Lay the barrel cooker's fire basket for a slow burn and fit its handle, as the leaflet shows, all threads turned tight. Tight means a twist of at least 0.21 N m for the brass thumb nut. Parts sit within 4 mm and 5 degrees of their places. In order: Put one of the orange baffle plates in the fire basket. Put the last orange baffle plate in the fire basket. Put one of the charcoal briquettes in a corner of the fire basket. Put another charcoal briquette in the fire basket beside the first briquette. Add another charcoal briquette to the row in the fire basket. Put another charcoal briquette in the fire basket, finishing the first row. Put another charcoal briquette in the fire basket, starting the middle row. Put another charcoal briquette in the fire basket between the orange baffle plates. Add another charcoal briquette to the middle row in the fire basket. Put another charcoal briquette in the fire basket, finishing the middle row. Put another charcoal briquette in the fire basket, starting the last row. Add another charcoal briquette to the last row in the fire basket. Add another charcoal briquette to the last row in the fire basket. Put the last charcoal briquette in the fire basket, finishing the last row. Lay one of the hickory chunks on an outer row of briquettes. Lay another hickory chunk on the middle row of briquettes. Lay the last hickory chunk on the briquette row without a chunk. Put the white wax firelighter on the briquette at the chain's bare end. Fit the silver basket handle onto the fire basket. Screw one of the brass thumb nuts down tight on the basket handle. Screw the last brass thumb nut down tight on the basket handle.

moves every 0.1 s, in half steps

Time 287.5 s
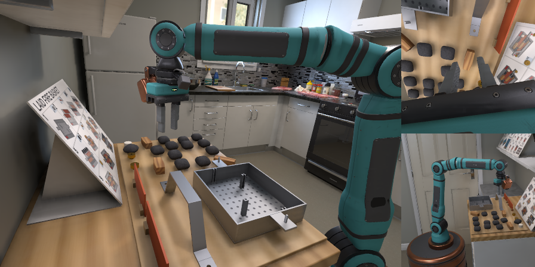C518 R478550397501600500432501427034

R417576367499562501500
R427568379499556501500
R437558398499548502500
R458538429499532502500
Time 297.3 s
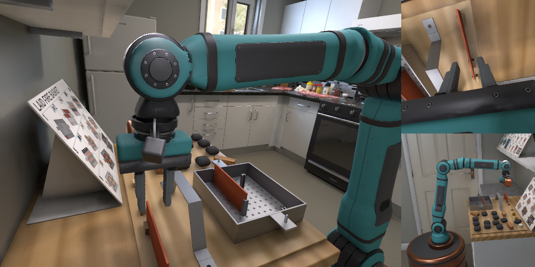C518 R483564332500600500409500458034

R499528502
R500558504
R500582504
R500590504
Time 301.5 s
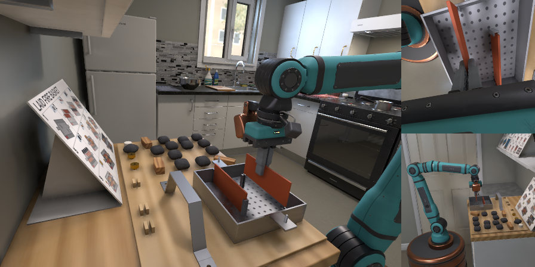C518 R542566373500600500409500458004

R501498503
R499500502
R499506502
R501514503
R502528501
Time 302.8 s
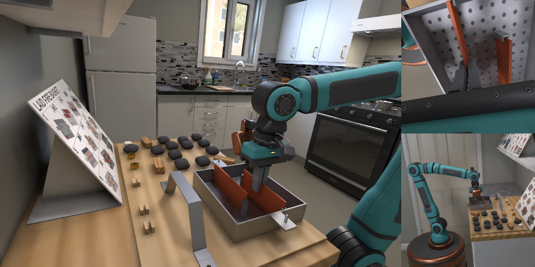C518 R541579373500600500409499458004

hold
R502498501500500500510
hold
hold
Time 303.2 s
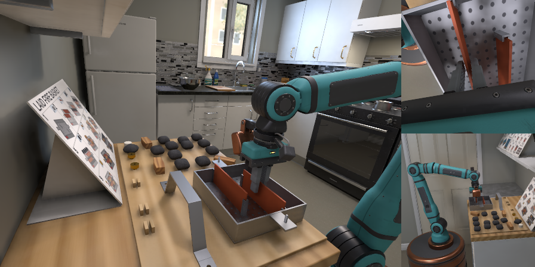C518 R541579373500600500409500458014

hold
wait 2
R502468501
R500440504500498500500
R485422522500480500500
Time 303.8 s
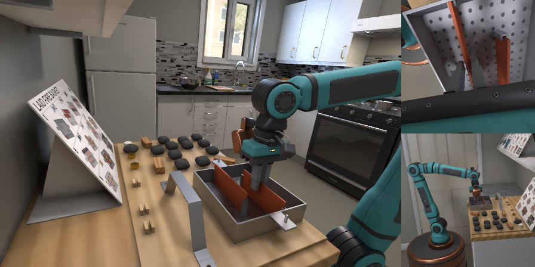C518 R541577373500600500409500458014

R470428546500458500540
R449448573500432500540
R436470595500412500537
R428486606502402501500
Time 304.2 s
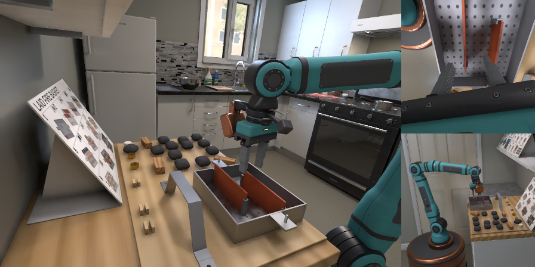C518 R535567382500600499424499435057

R425494612502396501500
R423498615503394500500
R421498616503394501500
R420500615503394501500
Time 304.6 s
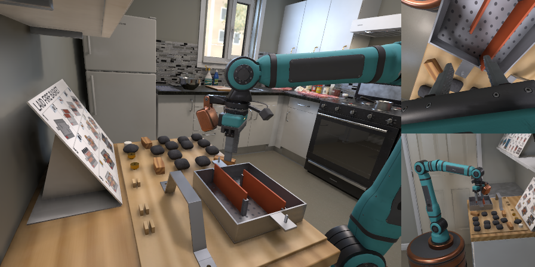C518 R525566396500600499462499407057

R422502614503394501500
R423514614502394502500
R425532609502398500500
R441556589502418500500
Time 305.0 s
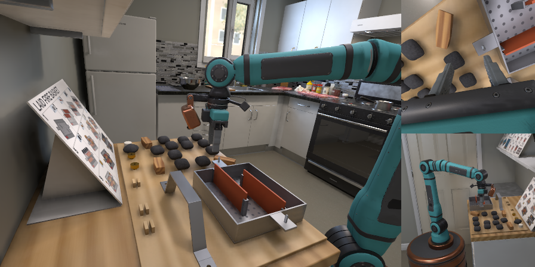C518 R511568415500600500523500403057

R459572560500442500500
R480562533
hold
hold
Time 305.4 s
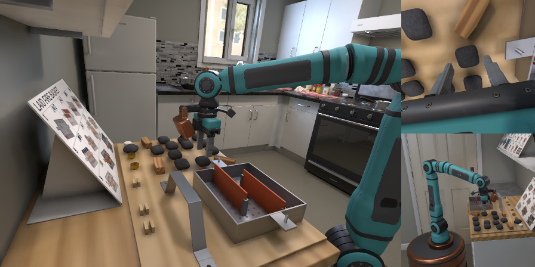C518 R506577423500600500546499411057

hold
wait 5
R502498496
hold
hold
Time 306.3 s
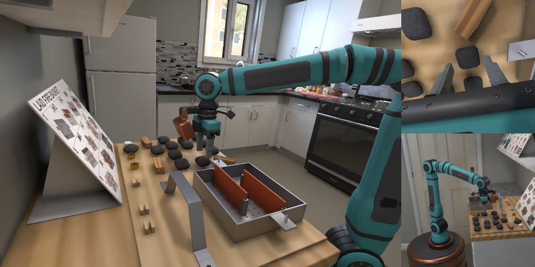C518 R506578423500600500547500412057

R501520498
R501540498502498501497
R501546498
R501534498
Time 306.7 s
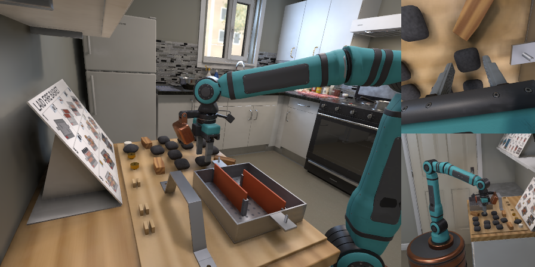C518 R506581423500600500547500412054

hold
hold
hold
R503500499500500500497
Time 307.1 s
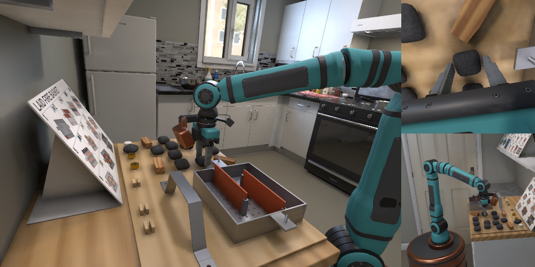C518 R506585423500600501547501412054

R503498499500500500496
R503498499500500500497
hold
R500498500500500500497
hold
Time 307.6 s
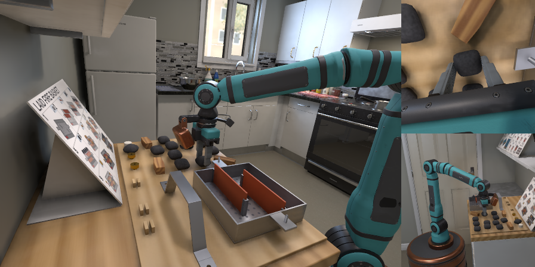C518 R506585423500600501547501412047

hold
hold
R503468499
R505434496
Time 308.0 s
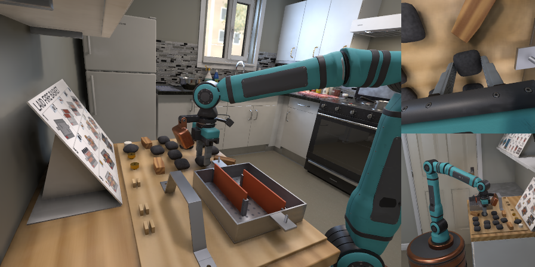C518 R506585423500600500547500412047

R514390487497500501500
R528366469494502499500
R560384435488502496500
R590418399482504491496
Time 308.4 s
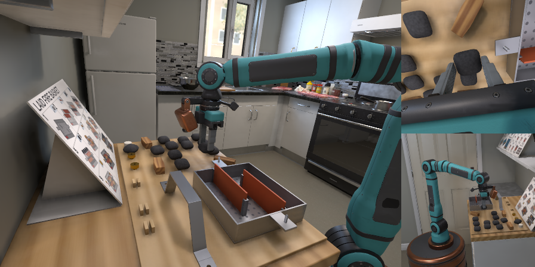C518 R508570421500600499547499412048

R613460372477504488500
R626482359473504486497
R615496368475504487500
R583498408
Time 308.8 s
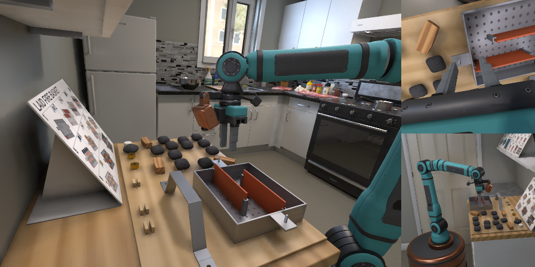C518 R525563400506599487545486412040

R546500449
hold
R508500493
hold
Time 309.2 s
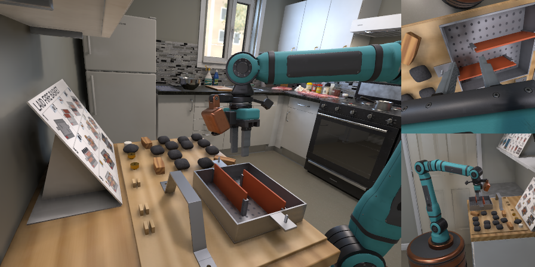C518 R531563394508598483544481412040

hold
hold
R483502521504498502500
R462506546509498504516
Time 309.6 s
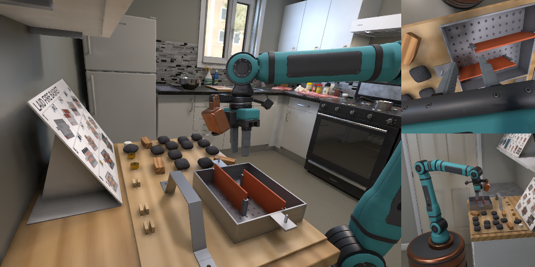C518 R530563395508598483544482412040

R431514580516496508500
R409520606520494510500
R398534621523494512500
R399550621523494512500
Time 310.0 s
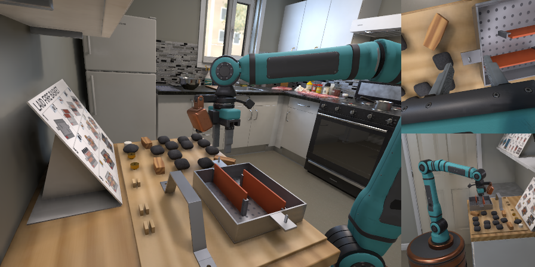C518 R517567409504600492547492412056

R421566594519496510500
R448574563
R475560534
R491536516505498503500
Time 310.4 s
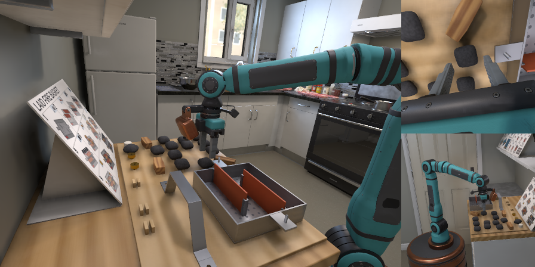C518 R508577420501600499548499412056

hold
hold
R501500498
hold
R501502498
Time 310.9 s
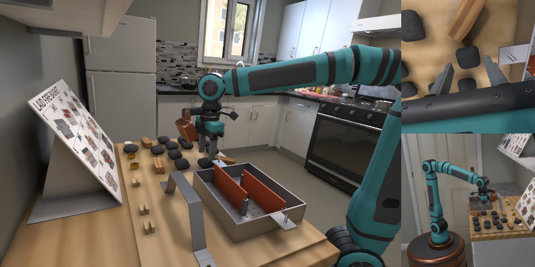C518 R508578420500600500549500413056

R501522498
R501540498500502500497
R501544498
R501532498
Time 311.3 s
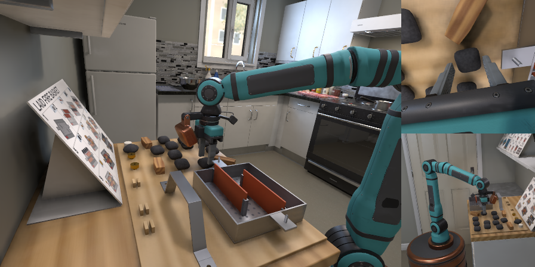C518 R508583420500600500548500412053

hold
hold
hold
R503498499500500500497
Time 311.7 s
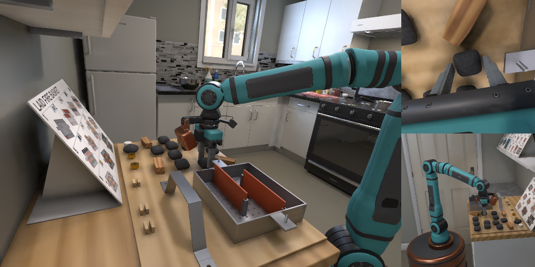C518 R508585420500600500548500412053

R503498499500500500496
R503498499500500500497
hold
R503498499500500500497
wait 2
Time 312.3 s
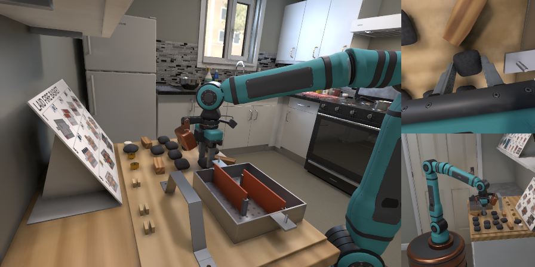C518 R508585420500600500548500412047

hold
R500470500
R503438499
R510394490498500499500
R525370475495500497500
